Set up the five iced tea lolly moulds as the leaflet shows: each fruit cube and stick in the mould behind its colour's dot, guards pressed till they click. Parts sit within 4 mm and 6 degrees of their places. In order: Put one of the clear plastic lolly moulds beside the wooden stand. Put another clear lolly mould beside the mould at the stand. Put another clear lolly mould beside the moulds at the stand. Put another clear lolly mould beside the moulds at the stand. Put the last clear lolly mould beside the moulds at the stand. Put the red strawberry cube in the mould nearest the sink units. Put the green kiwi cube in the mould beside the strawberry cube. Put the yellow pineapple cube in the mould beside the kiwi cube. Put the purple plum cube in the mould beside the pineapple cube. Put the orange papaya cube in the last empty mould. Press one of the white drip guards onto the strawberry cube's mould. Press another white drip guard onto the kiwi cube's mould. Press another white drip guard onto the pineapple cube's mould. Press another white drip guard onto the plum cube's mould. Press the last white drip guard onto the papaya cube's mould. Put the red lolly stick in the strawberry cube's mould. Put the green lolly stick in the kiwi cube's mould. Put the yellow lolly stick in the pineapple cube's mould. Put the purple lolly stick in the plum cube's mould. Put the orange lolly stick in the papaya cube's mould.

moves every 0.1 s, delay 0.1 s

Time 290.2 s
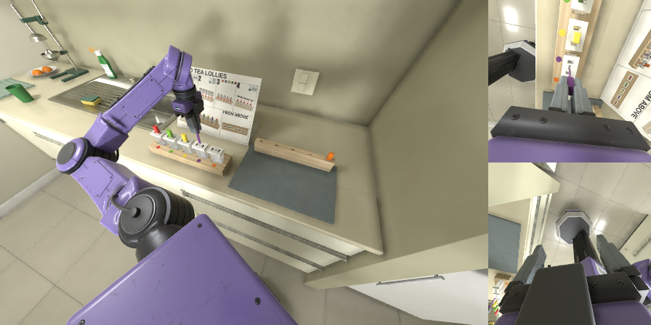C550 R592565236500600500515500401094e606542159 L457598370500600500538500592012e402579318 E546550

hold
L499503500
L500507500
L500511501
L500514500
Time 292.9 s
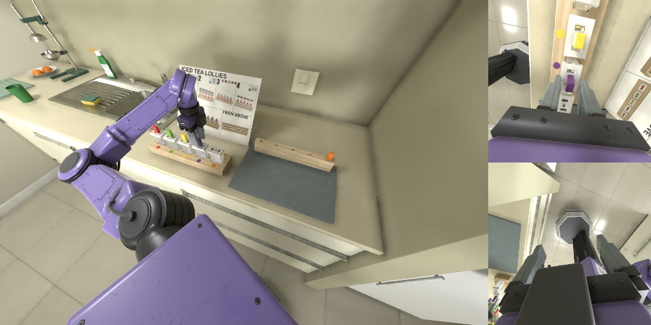C550 R592565236500600500515500401094e606542159 L457610370500600500538500592032e401585314 E546550

L532480497
L550490496
L563498495
L572503494
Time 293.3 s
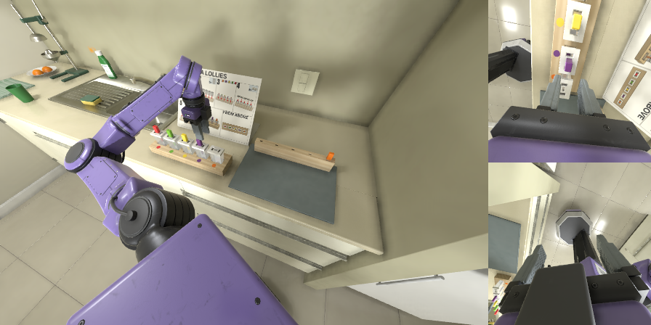C550 R592565236500600500515500401094e606542160 L465603369500600500538500592032e404581321 E546550

L575505493
L576506493
L576506493e545474536
L577506493
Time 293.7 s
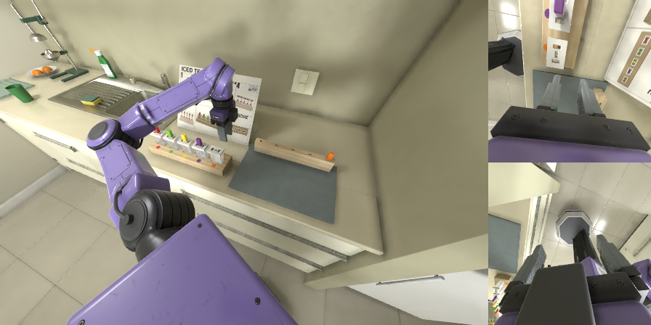C550 R592565236500600500515500401094e606542159 L487604367499600500538500592032e415574333 E546550

L578507493
L579507492
L578507492
L578506492
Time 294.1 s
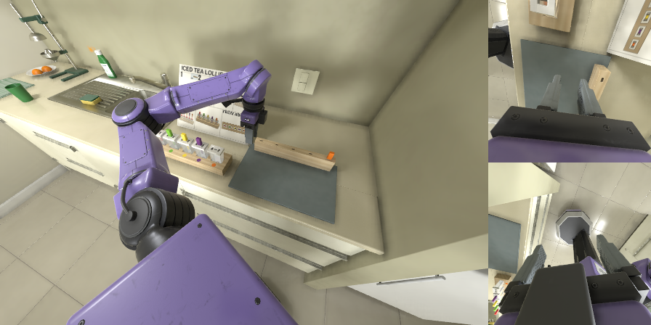C550 R592564236500600500515500401094e606541160 L511605365499600500538500592032e432565343 E546550

L578506493
L578507493
L578507493
L578507493
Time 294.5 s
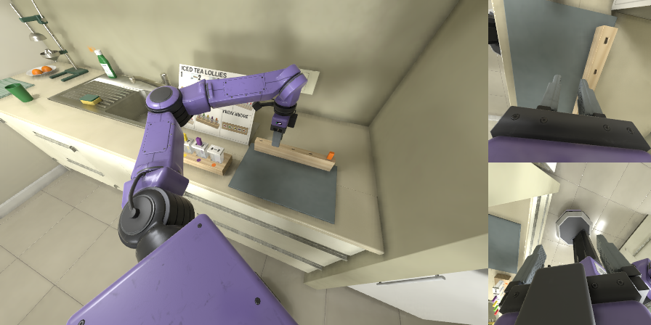C550 R592564236500600500515500401094e606541160 L536607363499600500538501592032e454561349 E546550

L578507493
L578506493
L577507492
L574506493
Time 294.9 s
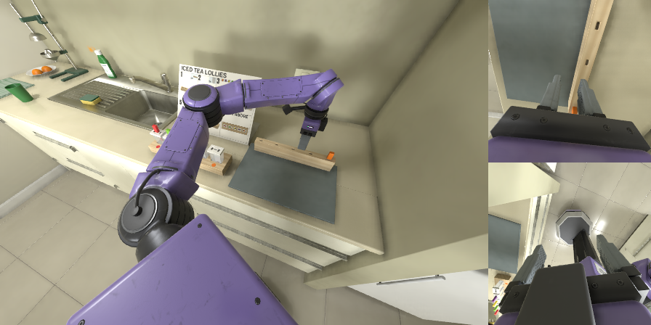C550 R592564236500600500515500401094e606541160 L560609361499600500538501592032e478560348 E546550

L568506494
L554505495
L538504496
L522502498
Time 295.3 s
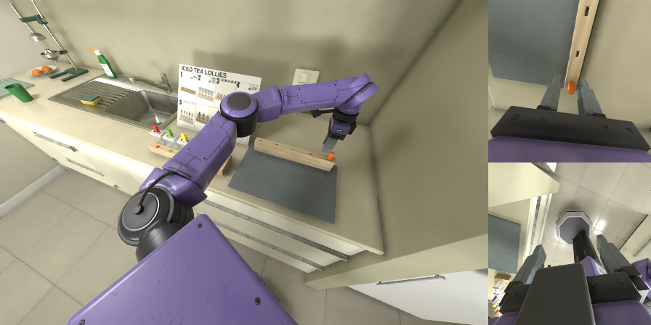C550 R592564236500600500515500401094e605541160 L581611359499600499538501592032e501561338 E546550

hold
hold
hold
L500500501
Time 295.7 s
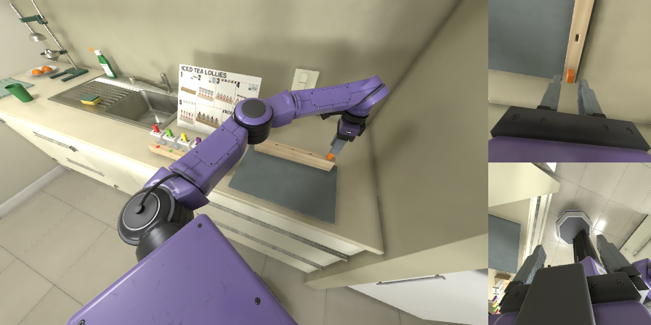C550 R592564236500600500515500401094e606541160 L587611359500600500538500592032e507562334 E546550

hold
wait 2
L500506500500499500500
L500512500
L500521500
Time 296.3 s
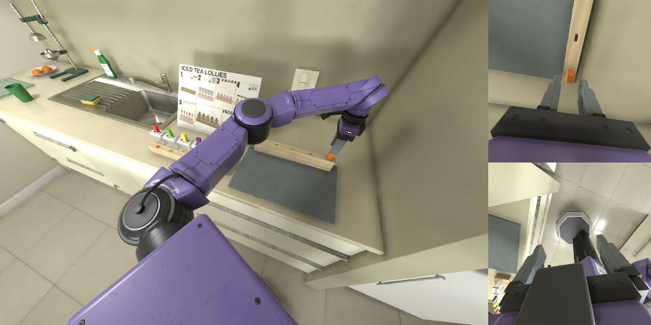C550 R592564236500600500515500401094e606541160 L587612359500600500538500592032e507562334 E546550

L500525500
L500524500
L500518500
L500511500
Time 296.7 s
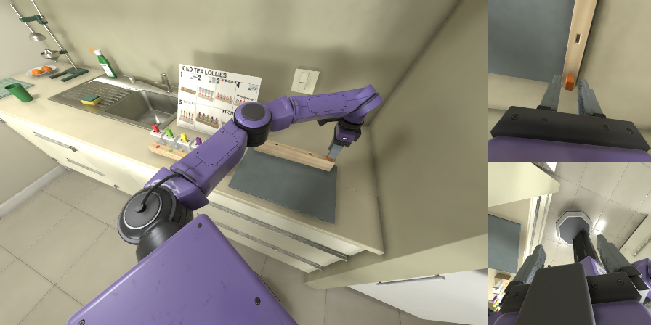C550 R592564236500600500515500401094e606541160 L587619359500600500538500593032e506565335 E546550

hold
hold
L500500500500500500476
hold
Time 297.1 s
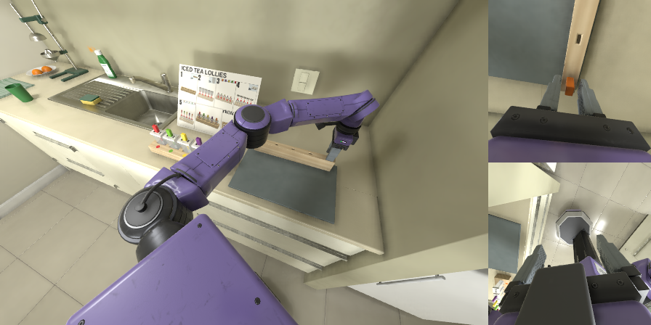C550 R592564236500600500515500401094e606541160 L587621359500600500538500593032e506567336 E546550

hold
hold
L500499500
L500494500
L500486500
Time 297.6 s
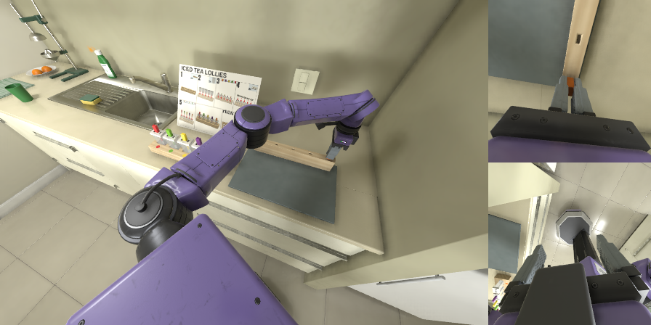C550 R592564236500600500515500401094e606541160 L587621359500600500538500593012e506567336 E546550

L500473500
L500461499
L499452499
L497449500
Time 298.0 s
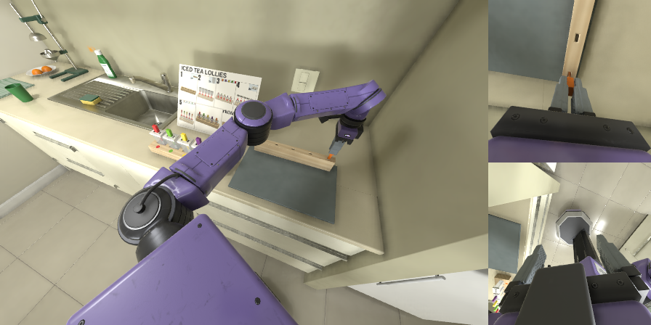C550 R592564236500600500515500401094e606541160 L587613359500600500538500593012e507563335 E546550

L488454500
L479463501
L475475501
L476485501
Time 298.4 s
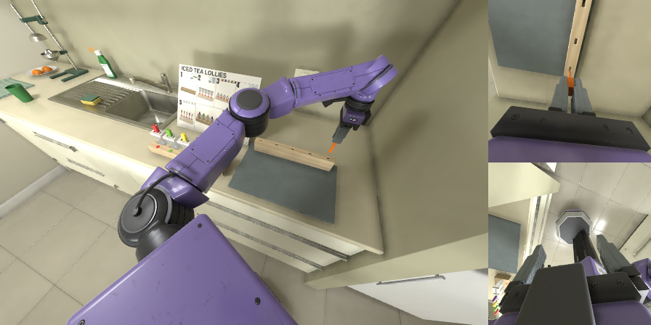C550 R592564236500600500515501401094e605541160 L583599359500600501538499593012e505556334 E546550

L484493500
hold
hold
hold
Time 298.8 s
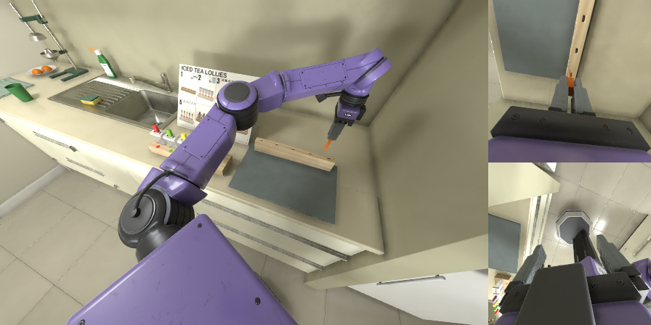C550 R592564236500600500515500401094e606541160 L579596359500600500537500593012e499553338 E546550

hold
hold
hold
hold
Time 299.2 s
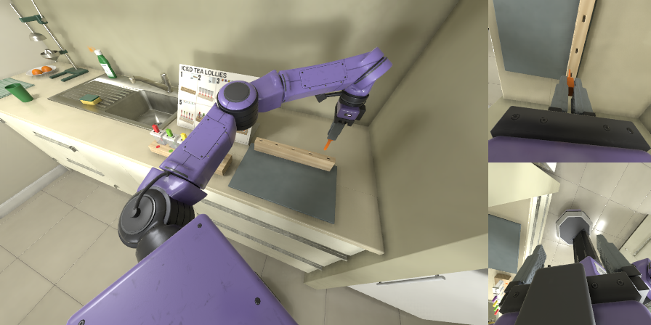C550 R592564236500600500515500401094e606541160 L579596359500600500537500593012e498553338 E546550

L494500500
L486500501
L470499502e468504518
L455499502e453503522
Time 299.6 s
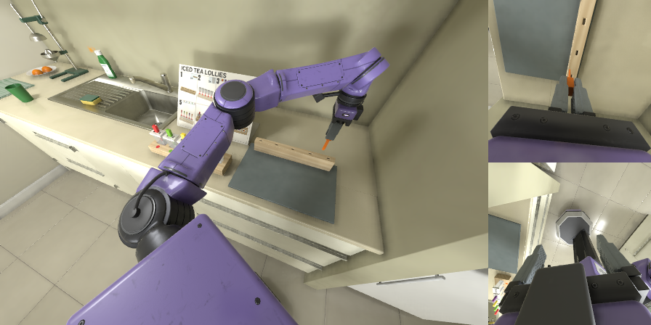C550 R592564236500600500515501401094e605541160 L577596359500600500537500593012e496553339 E546550

L442499502
L433499502
L428499502
L426499502
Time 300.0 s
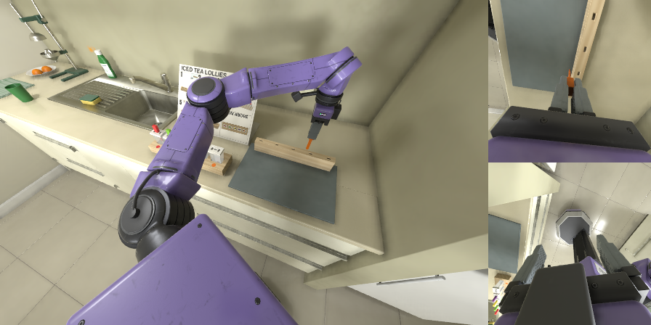C550 R592564236500600500515500401094e606541159 L559596360501600501538499593012e479554346 E546550

L426499502
L426499502
L426500502
L425500502
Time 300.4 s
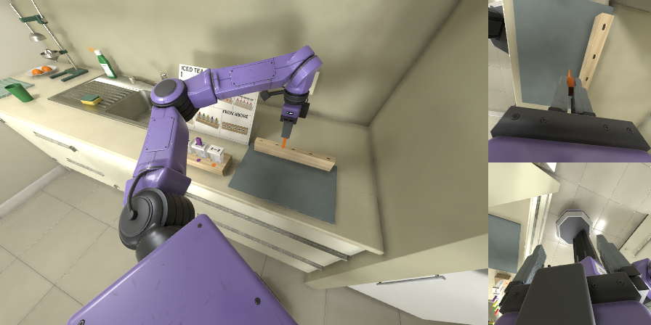C550 R592564236500600500515501401094e606541160 L536596361501600501537499593012e456556348 E546550

L425500502
L426499502
L426499501
L426499501499501501500
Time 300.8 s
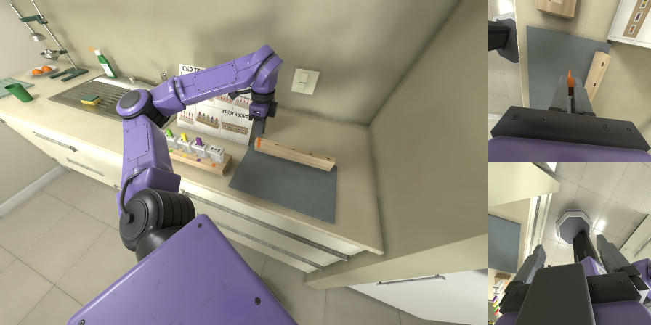C550 R592564236500600500515501401094e606541160 L512595362501600501537499593012e435561344 E546550

L426500502
L427500502
L431501501
L438501501
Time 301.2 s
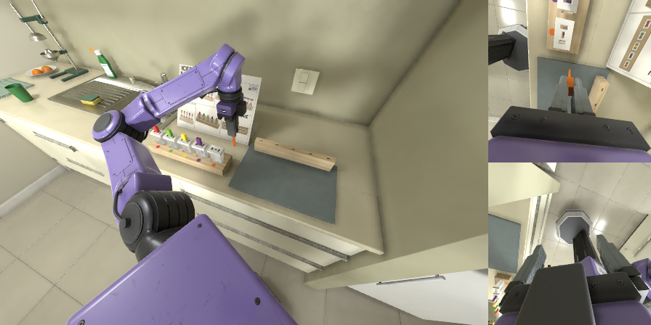C550 R592564236500600500515501401094e606541160 L489595363501600500538499592012e418571335 E546550

L453504501
L468507501
L483506501
L492504500
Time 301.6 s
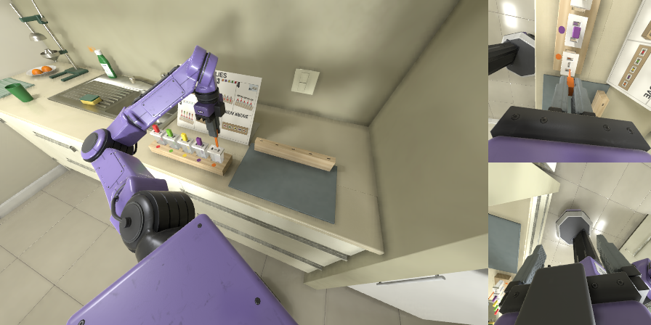C550 R592564236500600500515500401094e606541160 L475596363501600500538500592012e410580327 E546550

hold
hold
hold
L500504500
L500507500
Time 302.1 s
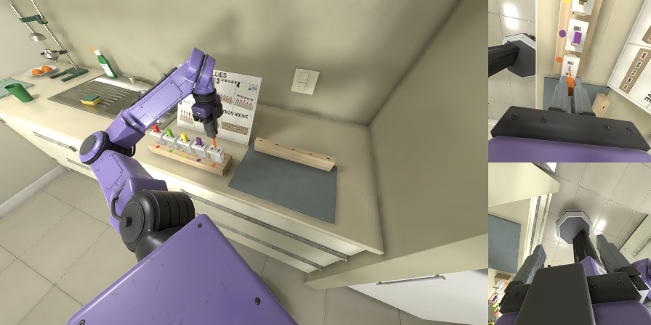C550 R592564236500600500515500401094e606541160 L473597363500600500538500592012e408580326 E546550

L500511500
L500514500
L500520500
L500526500e496509493
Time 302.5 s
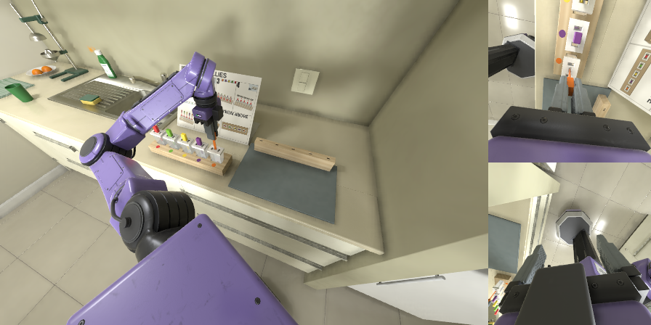C550 R592564236500600500515500401094e606541160 L473600363500600500538500592012e408582325 E546550

L500528500
L500528500
L500523500
L500517500
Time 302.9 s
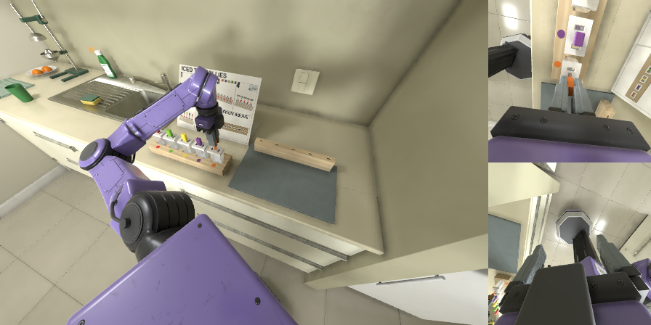C550 R592564236500600500515500401094e606542160 L473608363500600500538500592012e407585323 E546550

L500510499
hold
hold
L500501500
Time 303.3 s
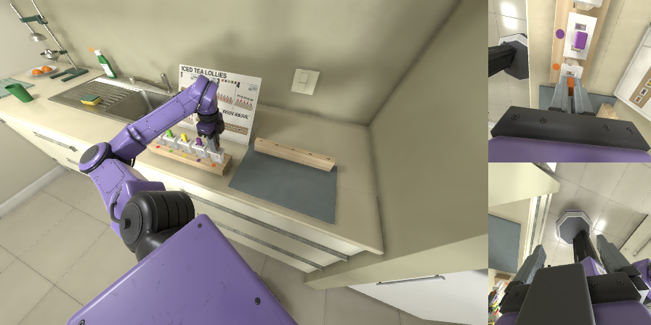C550 R592564236500600500515500401094e606542159 L473613363500600500538500592012e406587322 E546550

hold
hold
L500501500500500500520
hold
hold
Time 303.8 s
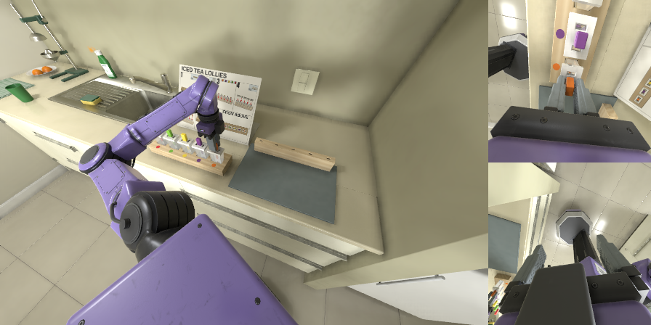C550 R592564236500600500515500401094e606542160 L473613363500600500538500592032e406587322 E546550

hold
L500498500
L500493500
L500486500
L500472500
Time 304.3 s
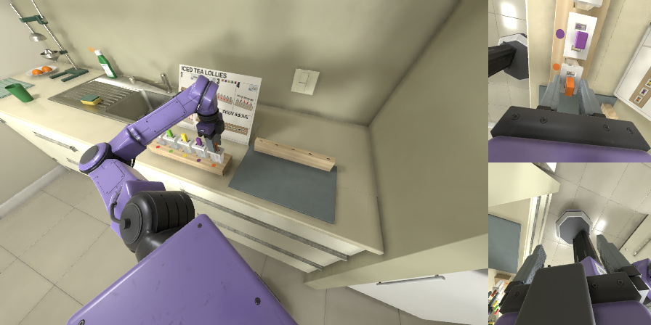C550 R592564236500600500515500401094e606542160 L473612363500600500538500592032e406587322 E546550

L499459498500500500538
L497453490
L494453483
L493464480
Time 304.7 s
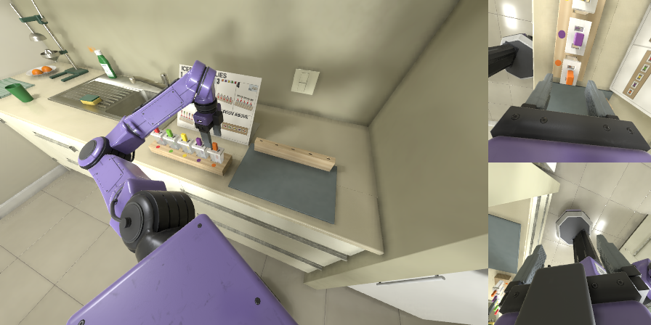C550 R592564236500600500515500401094e606542159 L473602362500600500538500592071e407583324 E546550

L493475482
L495486487
hold
hold
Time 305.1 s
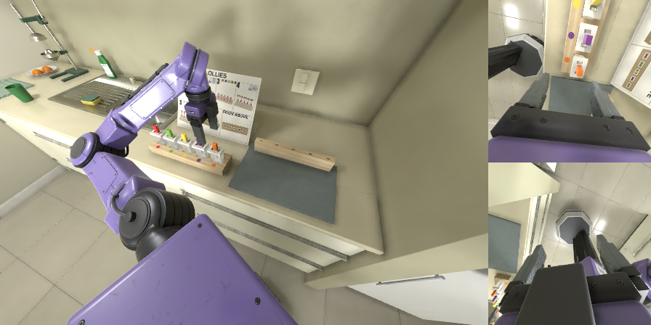C550 R592564236500600500515500401094e606542160 L471593357500600500538500593070e405579323 E546550

hold
hold
L500500500
hold
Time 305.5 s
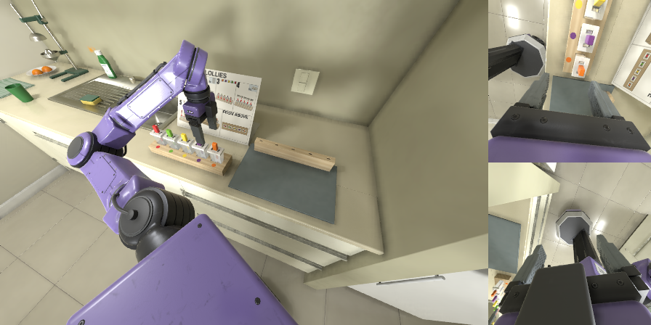C550 R592564236500600500515500401094e606542160 L470592356500600500538500592070e405578322 E546550

hold
hold
hold
hold
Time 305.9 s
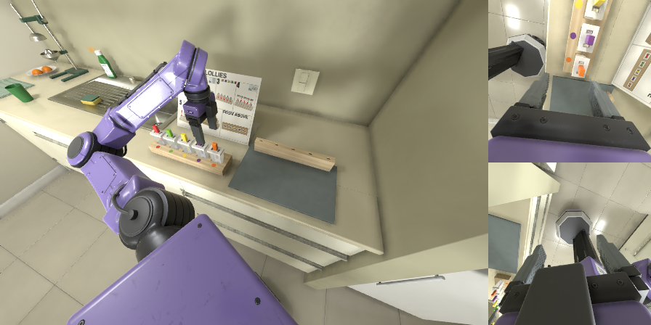C550 R592564236500600500515500401094e606542160 L470592356500600500538500592070e405578322 E546550

hold
hold
hold
hold
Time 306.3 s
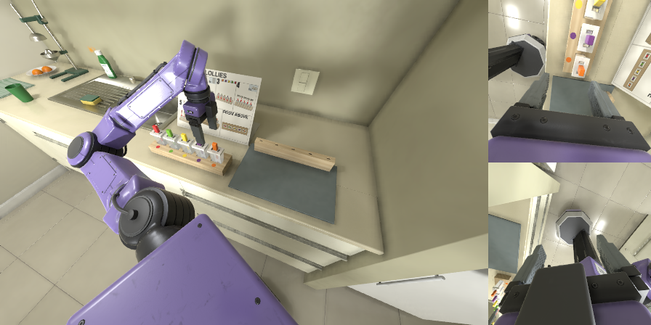C550 R592564236500600500515500401094e606542159 L470592356500600500538500592070e405578322 E546550

done
